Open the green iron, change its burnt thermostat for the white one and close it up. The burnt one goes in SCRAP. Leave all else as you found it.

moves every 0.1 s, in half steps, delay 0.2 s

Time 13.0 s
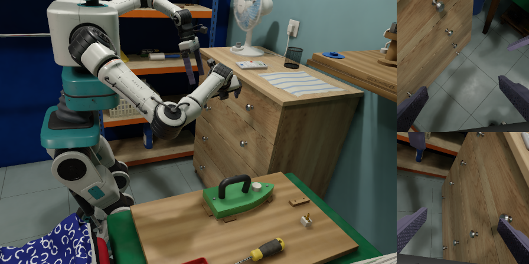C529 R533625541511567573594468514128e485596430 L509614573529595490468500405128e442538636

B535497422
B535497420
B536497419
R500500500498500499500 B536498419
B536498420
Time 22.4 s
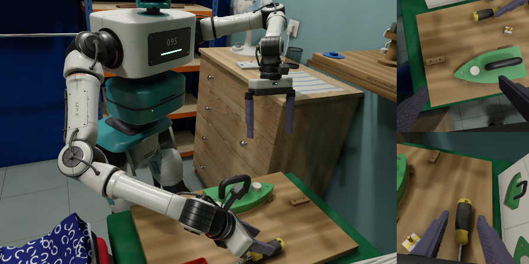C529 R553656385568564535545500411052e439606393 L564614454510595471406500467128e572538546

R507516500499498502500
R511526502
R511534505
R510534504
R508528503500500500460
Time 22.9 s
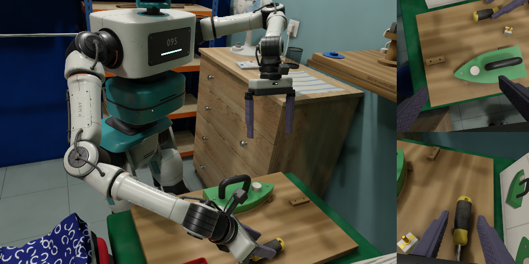C529 R555660385568565535546500411052e442606394 L564614454510595471406500467128e572538546

R506518502498500499460
R502508501498500499460
R500504500500500500460
hold
R500502500
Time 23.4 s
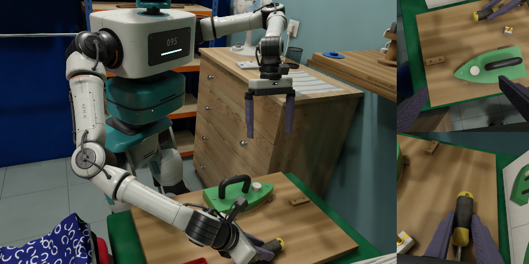C529 R557665386568564535546499411031e445608396 L564614454510595471406500467128e572538546

hold
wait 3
R500482500 L489492481495498511460
R497460501 L475484458489496524460
R491432504503498495500 L458472428485492542460
R476416511506496490500 L443460404480490558500
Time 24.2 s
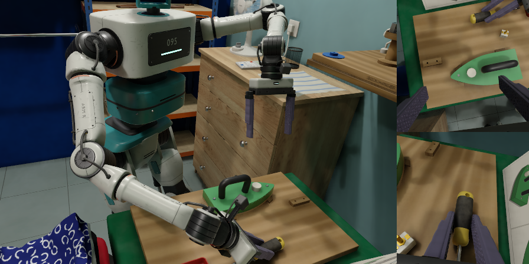C529 R556663386568565535546500411031e444608396 L562613451505595469406494466128e572539546

R459404519514492483500 L435452390480490565500
R445398527518488476500 L435448390482490569460
R437394528520486472500e425502499 L436446393485492569460
R433390531518486471500e429502504 L441450399489494566500
R433388531518486471500 L453460420493496552500
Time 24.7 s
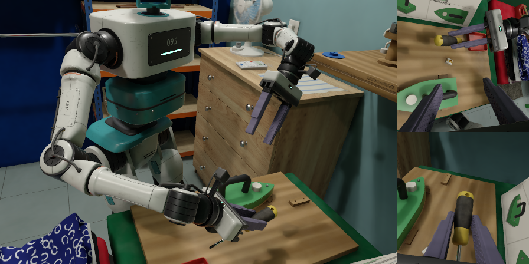C529 R546639390574551545551501414031e430605391 L546601424458578453430439463062e572551533

R434390529520488472500 L470474447495496535500
R438398527519488474500 L486486474496498517500
R446412522516490475500
R465442513511492483500
R484472506505496492500
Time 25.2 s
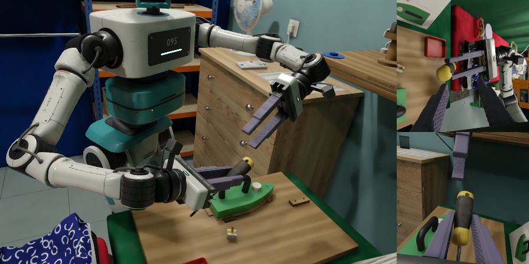C529 R529610398578524558560501420031e411604392 L537593409435556449456417465051e567561517

hold
R498498499 L500500500
hold
hold
L498504499
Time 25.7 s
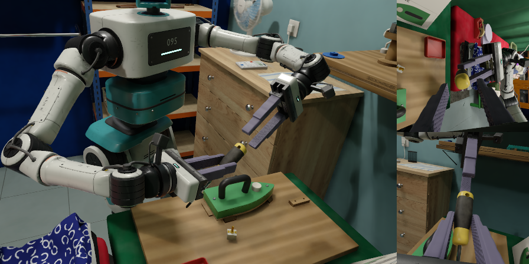C529 R525605399577517561562500422031e408604394 L537593409435556449456417465051e567561517

L494508494
L481518485503500499500
L470528476
L460536470
L455538467
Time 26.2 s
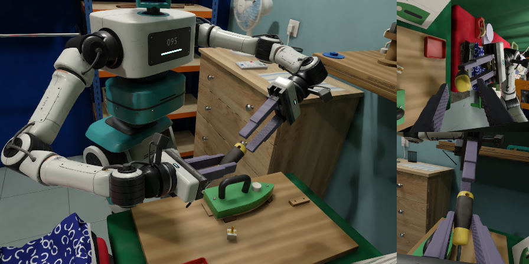C529 R525605399577517561562500422031e408604393 L535596407435557449456418464051e566562516

L459534467
L468530472500500500460
L477520483500500500460
L488510490498498499460
hold
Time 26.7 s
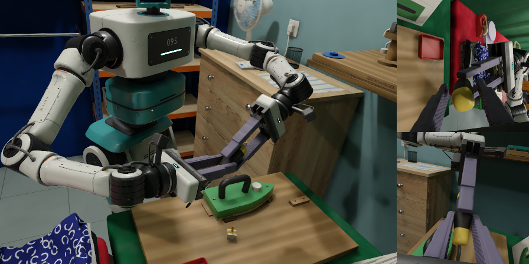C529 R525605399577517561562500422031e408604393 L524605399435557450456418464051e561566508

hold
L500500500500500500465
hold
hold
hold
hold
R500498500500500500529
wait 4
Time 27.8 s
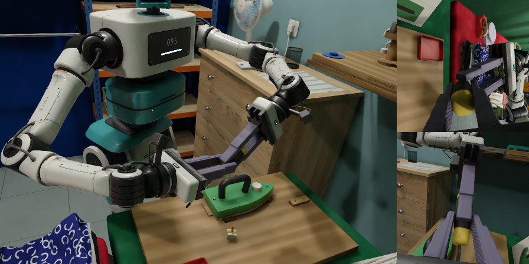C529 R525605399577517561562500422031e408604393 L523606398436557449456418464029e561567507

hold
hold
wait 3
L507512507
L515528514
L527544522497504498500
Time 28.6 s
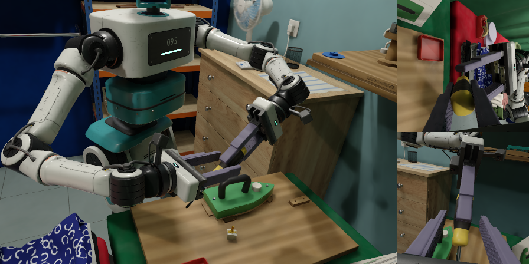C529 R525604399577517561562500422060e408604393 L523606398436557449456418464029e560567507

L536550530491512487500
L540538537478530467500
L540518542465548447500
L539504544460562436500
R500500500500500500491 L539496546460570432500
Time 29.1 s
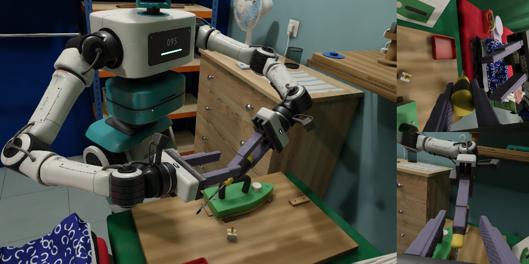C529 R525604399577517561562500422060e408604393 L531616404437560451442422477029e563571512

L542496546462578433500
R502502504 L540496545463582436500
R509512515496502507500 L540494545468586439500e508470514
R522526533493504515500 L541492547471588441500e508468510
R537546554486508526500 L541494547476592444500e506468506
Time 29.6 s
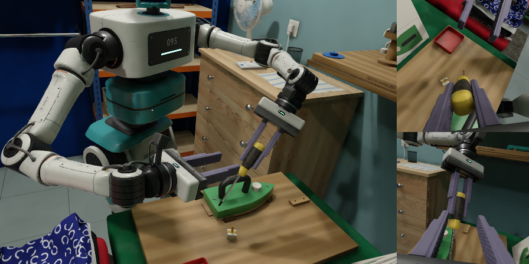C529 R525605399577517561562500422051e408604393 L542616417452579462418474550029e566565517

R550562574480512535500 L541496547480594449500
R554568582478514538500 L542492546485598453500
R555568585475516539500e567496484 L542492546487600454500
R553568584475516539500e593512495 L540492545492602457500
R553568584476516537500e615522509 L541492547496602462500
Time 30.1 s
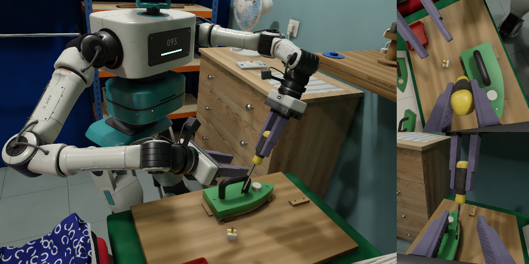C529 R536618416574545551555504417051e413600389 L553614430471593478487519597029e568557519

R553566577477516535500e624526525 L541492547503604466500
R551562568479516529500 L542492546506602468500
R547560549485510519500 L535496539508590477500
R540556530494504510500 L528504530509570482500
R528540516 L515522517506542490500
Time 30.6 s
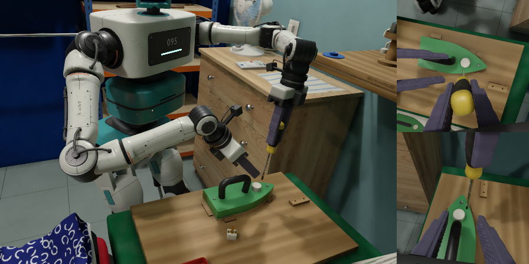C529 R551636437559576528542501409051e442606394 L565612442492599494578510562029e568551521

R516524508 L504534505502516497500
R507512504 L499526502
L500508500
L500500500
hold
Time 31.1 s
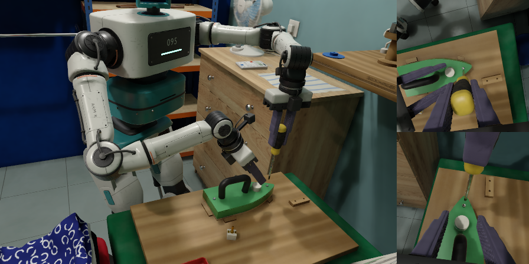C529 R557646442556579525540500408051e451609399 L568618447499600500595501531029e569553522

hold
L500502500498500499500
L497504501
L497514501501500498500
L500524500
L498524499
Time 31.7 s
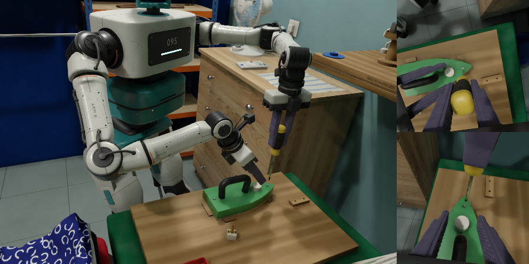C529 R557646442556579525540500408051e451609399 L568618447500600499595500531029e569553522

L500518500
L500518500
L500518500500492500500
L500512500500452500500
L501510498500408500500
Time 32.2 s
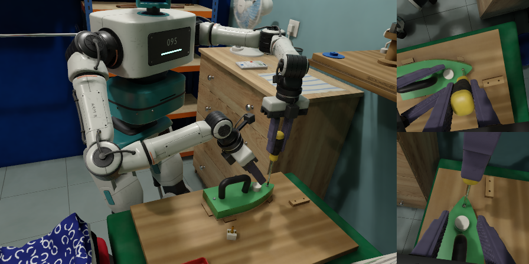C529 R557646442556579525540500408051e451609399 L568624447500600500595500531029e569556522

L501510498500388500500
L501510498498384499500
L501508498498384499500
L503510499499384502500e501494503
L504510498499384502500e500494500
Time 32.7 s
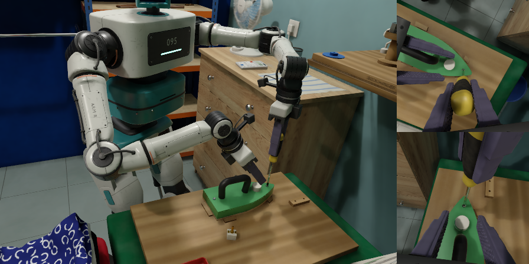C529 R557646442556579525540500408051e451609399 L568624446500600500545500589029e569556521

L503510499498384499500
L503510499498384499500
L503510499498384499500
L503510499500382500500
L503510499500384500500
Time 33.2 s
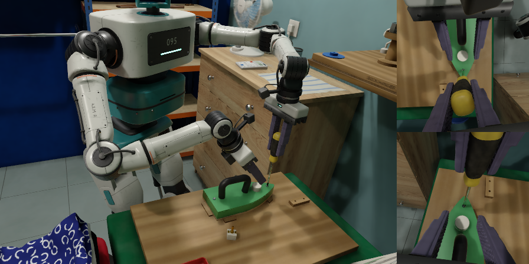C529 R557646442556579525540500408051e451609399 L568624446500600500442500581029e569554521

L503510502498384499500
L503510502498384499500
L502510501498384499500
L502510501500382500500
L502510501500382500500
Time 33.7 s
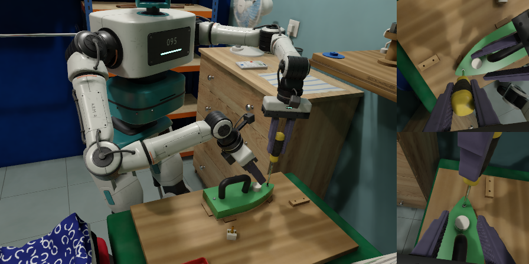C529 R557646442556579525540500408051e451609399 L569624446500600500401500486029e569554521

L501510503500384500500
L501510503498384499500
L499510502500384500500e500492500
L500510500500384500500
L500510500500392500500
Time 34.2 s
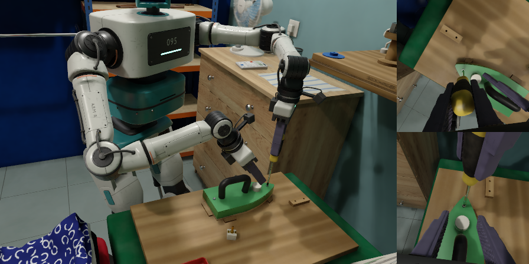C529 R557646442556579525540500408051e451609399 L569624447500600500467500406029e569553522

L500510500500432500500
L500510500500474500500
hold
hold
R503508499500502500500
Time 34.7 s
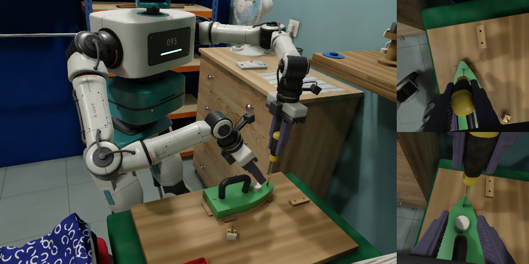C529 R557646442556579525540500408051e451609399 L569624447500600500539500408029e569552522

R506516499
R509530501
R511540502
R511540502
R510532504500500500460
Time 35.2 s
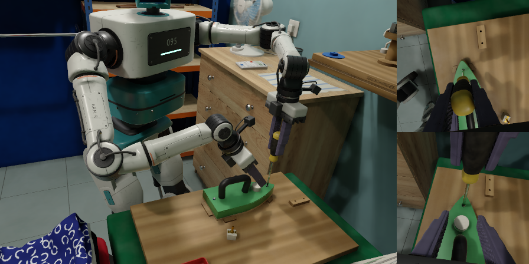C529 R558649442556579524539500408051e451610400 L568624447500600500540500408029e569552522

R505520503498500499460
R503510499498502499460
R503502499500502500460
R501500498500500500469
hold
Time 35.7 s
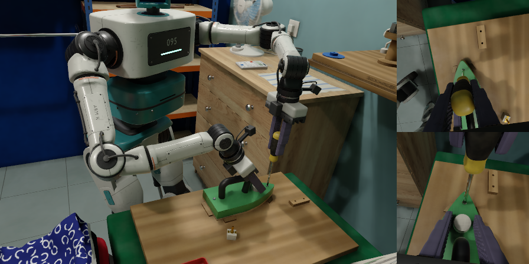C529 R560656443557579524539499408031e451612403 L569624447500600500540500408029e569552522

hold
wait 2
R501486498
R501466498 L502510501500498500500
R499438497 L502510501500484500500
R494426491500502500500 L500510500500466500500
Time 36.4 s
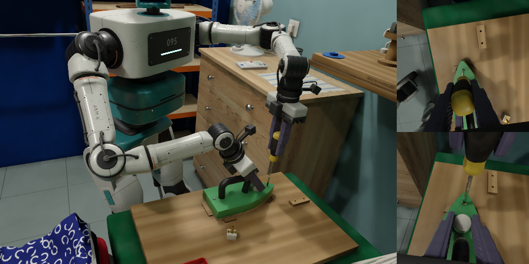C529 R560654443557579524539499408031e451612402 L569624447500600500540500408029e569552522

R475424477502506501500 L499508502500446500500
R458428461502508501500 L499508502500432500500
R444424450502510501500 L500508500500438500500
R438424444502512501500 L500508500500456500500
R435446442499512502500 L500508500500476500500
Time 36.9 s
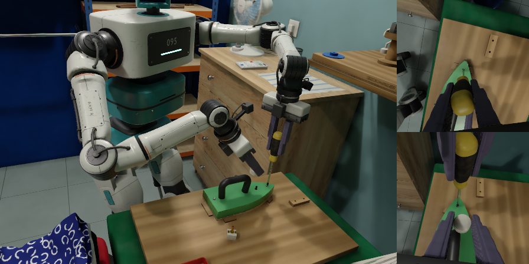C529 R553634437558578521535500406031e449606396 L568624447500600499575500434029e569551522

R435476442499512502500
R436514440502514501500
R436548440502514501500
R435586442500512500500
R435616442500512500500
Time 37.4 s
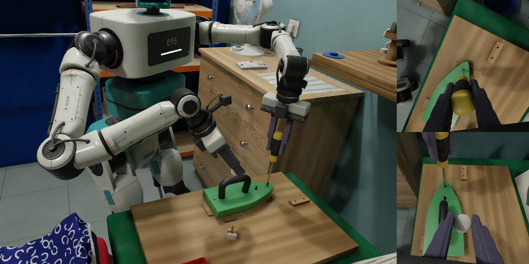C529 R536627421560578514522500403031e431599387 L568624447500600500584500446029e569551522

R437630443499514502500
R442624446499512502500
R456592460500508500500
R471554475500506500500
R486524489
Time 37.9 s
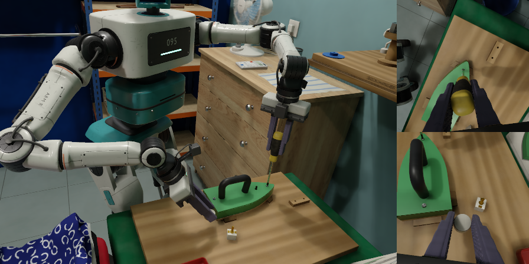C529 R519658406561579507512500401031e405598390 L568624447500600500584500446029e569551522

hold
hold
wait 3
R503500499
hold
hold
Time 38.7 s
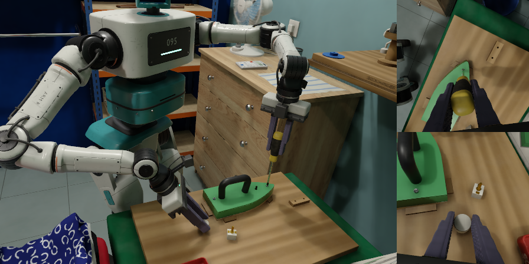C529 R516662404561579506510500400031e401598391 L568624447500600500584500446029e569551522

hold
R500504500 L500496500
R500510500 L500488500500508500500
R499514502 L500486500500548500500
R497518501500500500520 L502492501500594500500
R498516499 L503498499501614498500
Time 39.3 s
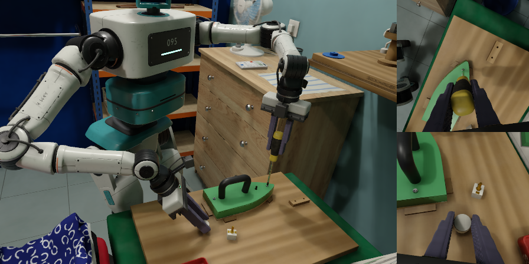C529 R517663404561579506510500400031e401598392 L568623447500600500583500444029e569550522

R500510500 L503500499501616498500
L501500498500616500500
L501500498500618500500
L501500498500618500500
L501500498500618500500
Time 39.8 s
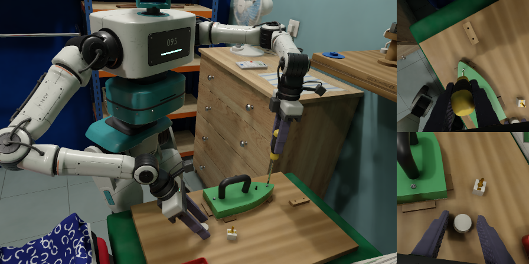C529 R516666404561579506510500400051e401599392 L569622447500600500497500400029e569552522

L501500498500616500500
L499500497500616500500
L499500497500618500500
L498500499500618500500
R497494501 L498500499500618500500
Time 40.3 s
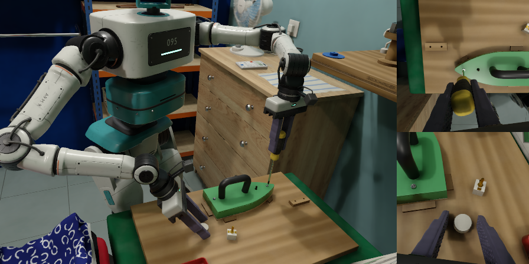C529 R516666404561579506510500400051e401599392 L569622446500600500409500458029e569553521

R494488498 L498500499500618500500
R489480498 L498498499500618500500
R487476499 L498498499500616500500
R488478500 L497500501500616500500e500496500
R493486500 L497500501500618500500
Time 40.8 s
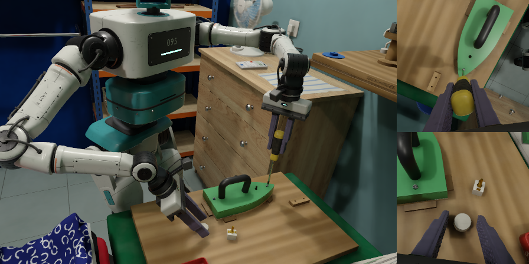C529 R515664403561579506510500400051e400597392 L569622446500600500422501563029e569555521

R497494501 L499498502500618500500
R500498500 L499500502501618498500
L499500502501618498500
L499500502501608498500
L500500500500568500500
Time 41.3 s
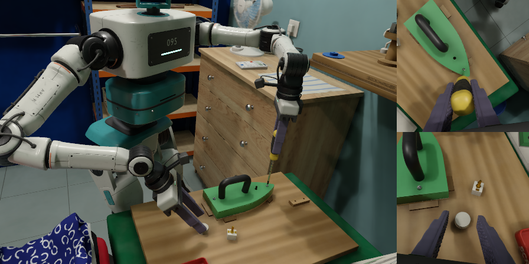C529 R513660403561579506510500400051e398594391 L568622446500600499522501598029e569555522

L500500500
hold
hold
hold
L499510502502500501500
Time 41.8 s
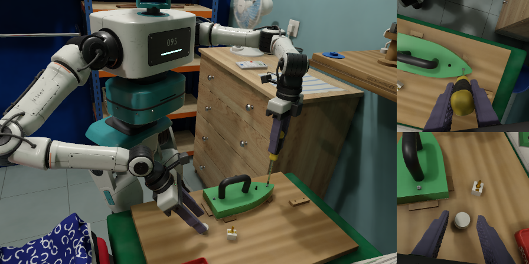C529 R513660403561579506510500400051e398594391 L568622446500600499568500574029e569555522

L501518503502492501500
L500516500501452498500
L500508500500408500500
L501508498500386500500
L503508499502382501500
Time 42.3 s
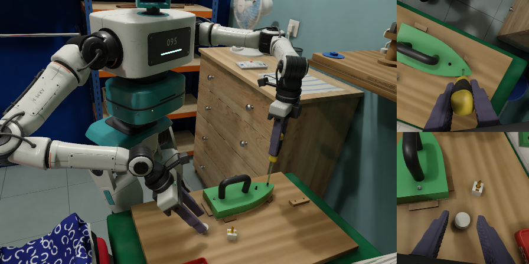C529 R513660403561579506510500400051e398594391 L568624446501600500548500588029e569556522

L503508499500382500500
L502508501500382500500
L502506501500380500500e500492500
L502506501500380500500
L502506501500382500500
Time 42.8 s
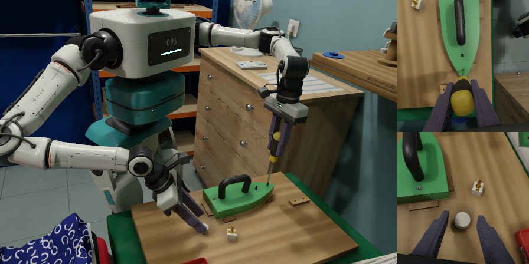C529 R513660403561579506510500400051e398594391 L568624446500600500443500582029e569556521

L502506501500382500500
L503506502500382500500
L503506502500382500500
L501506503501380498500
L501506503501380498500
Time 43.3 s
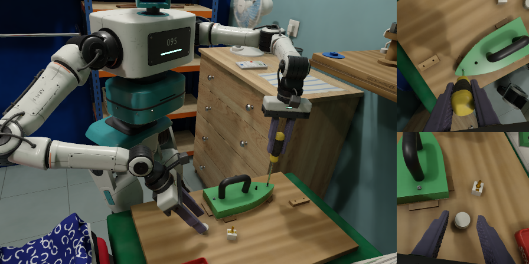C529 R513660403561579506510500400051e398594391 L569624446500600500401500486029e569554521

L501506503501382498500
L501506503500382500500
L501506503500382500500
L501506503500380500500
L501506503502380501500
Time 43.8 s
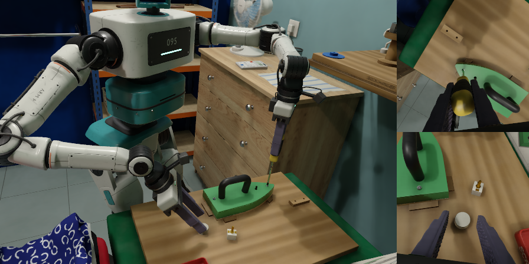C529 R513660403561579506510500400051e398594391 L569624447500600500469500405029e569554522

L499506502502382501500e498490499
L499506502503382499500
L497504501501390498500
L499496502500430500500
L501488503502482501500
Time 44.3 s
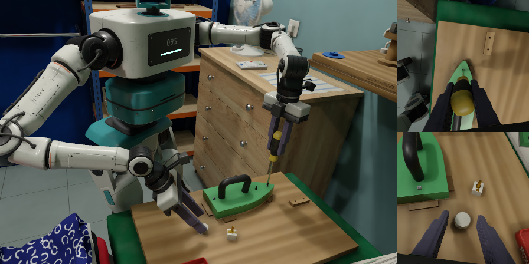C529 R513660403561579506510500400051e398595391 L568624447500600500571500429029e569552522

L502486501502544501500
L501492498500594500500
L501498498500614500500
L503500499500616500500
L501500498500616500500
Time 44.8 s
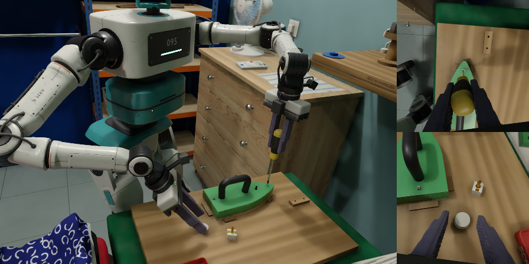C529 R513660403561579506510500400051e398594391 L569622447500600501550501413029e569551522

L501500498500618500500
L501500498499618502500
L501500498499616502500
L501500498500616500500
L498500499500618500500
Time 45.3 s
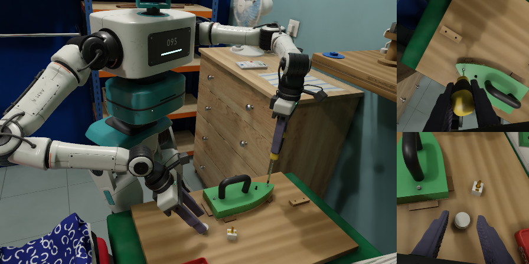C529 R513660403561579506510500400051e398594391 L569622447500600501445500417029e569553521

L498500499500618500500
L500500500499618502500
L498500499499618502500
L498498499500618500500
L498498499500618500500
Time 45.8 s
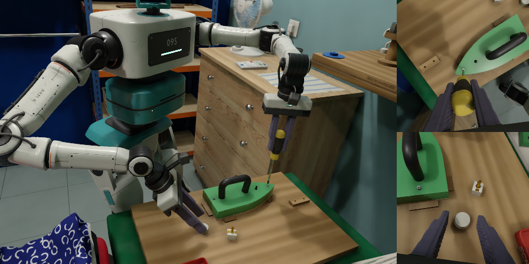C529 R513660403561579506510500400051e398594391 L569622446500600500401500513029e569554521

L498500499500616500500
L500500500500616500500
L499500502500618500500
L499500502502618501500
L497500501502616501500
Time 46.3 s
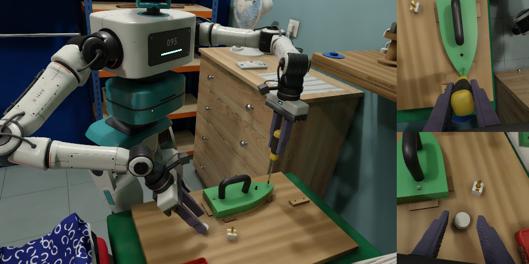C529 R513660403561579506510500400051e398594391 L568622446500600500467500594029e569555521

L497500501500616500500
L499502502500610500500e501496503
L500510500500568500500
L500516500500516500500
L500514500500456500500
